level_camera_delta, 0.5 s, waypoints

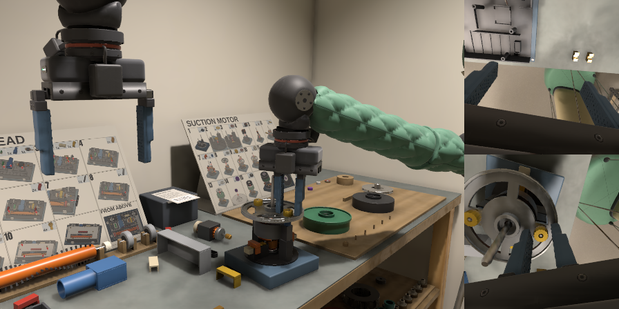R 112 243 743, 0 100 0, 91 0 -40, 26. L -164 98 488, 0 100 0, 79 0 62, 110. Base. Camera 1204, 0 18 98, 100 -1 0

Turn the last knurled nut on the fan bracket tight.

R499487500500462500500 L500500500500500500500 B500500500
